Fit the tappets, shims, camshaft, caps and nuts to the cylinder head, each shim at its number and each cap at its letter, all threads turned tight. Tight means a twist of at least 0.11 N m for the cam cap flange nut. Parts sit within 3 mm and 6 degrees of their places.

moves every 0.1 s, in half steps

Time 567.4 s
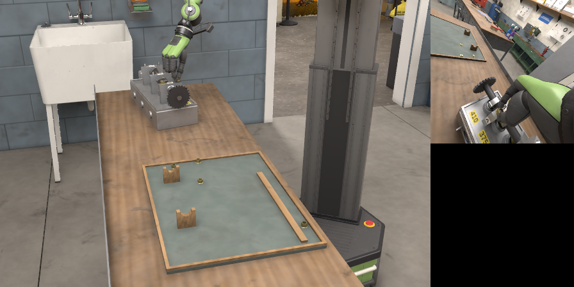C526 R463635669499600499440498420002t512535624i518557625m507545569r489542562e487528731

hold
Rt503498499i498502499
Rt503495499i499504499
Rt501496499
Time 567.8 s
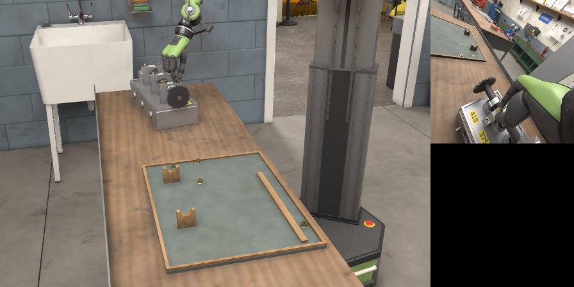C526 R463635669499600499440498420004t515533624i516559626m507545569r489542562e487528731

Rt495498500i504502500
Rt490502500i509499500
Rt488505500i511496500
Rt492506500i508494500
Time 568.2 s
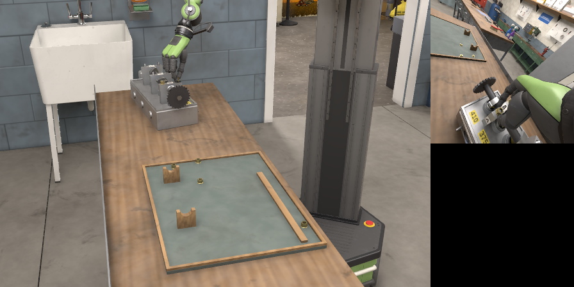C526 R463635669499600499439498420006t507532623i524560625m507545569r489542562e487528731

Rt499507500i502493500
Rt505508500i497491499
Rt508509499i495491498
Rt508505499i496494498
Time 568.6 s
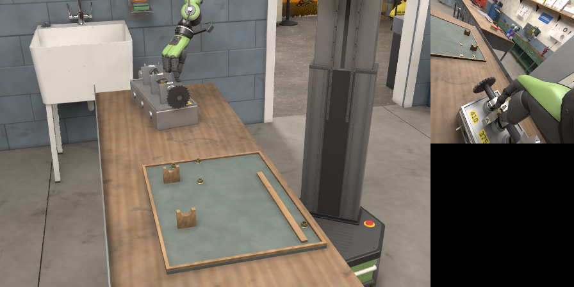C526 R463635669499600499440498420000t506538624i525553625m507545569r489542562e487528731

Ri496496498
Rt508505499
Ri497495497
Rt508506498i496495497
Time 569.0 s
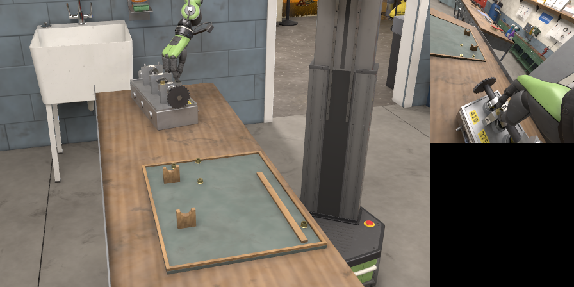C526 R463635669499600499440498420000t508537624i522555626m507545569r489542562e487528731

Rt509506497i496494497
Rt509507497i496493497
hold
Rt506509498
